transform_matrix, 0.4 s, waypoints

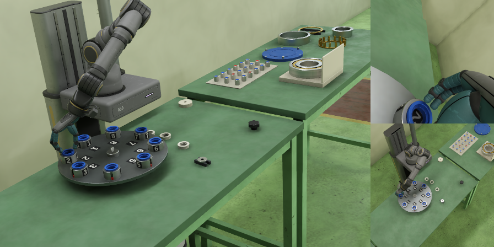R 260 -359 97, 0 0 -100, -57 -83 0, 31, tips 13 17 105, 20 61 105, 6 62 105. Base. Camera 1504 -1183 783, -61 68 -41, 77 63 -9
matrix: 0.825 -0.565 -0.002 0.260 -0.565 -0.825 0.000 -0.359 -0.001 0.001 -1.000 0.097; gripper: 0.031; thumb: 0.013 0.017 0.105; index: 0.020 0.061 0.105; middle: 0.006 0.062 0.105
base: 0.000 0.000 0.000

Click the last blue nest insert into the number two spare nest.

matrix: 0.825 -0.565 -0.002 0.260 -0.565 -0.825 -0.001 -0.359 -0.001 0.001 -1.000 0.092; gripper: 0.024; thumb: 0.013 0.024 0.103; index: 0.019 0.058 0.104; middle: 0.005 0.059 0.104
